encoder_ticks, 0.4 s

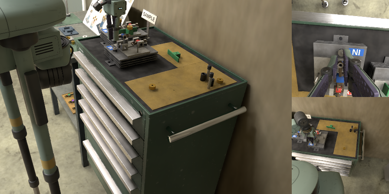R joints -76 110 50 121 50 110 127, 522 42 118, 0 0 -100, 11 99 0, 10. Torso joints 617. Base. Camera -111 -817 545, 57 60 -56, 74 -67 5
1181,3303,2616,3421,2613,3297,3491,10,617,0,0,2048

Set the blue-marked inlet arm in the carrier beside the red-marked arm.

1159,3302,2625,3445,2615,3281,3552,0,618,0,0,2048
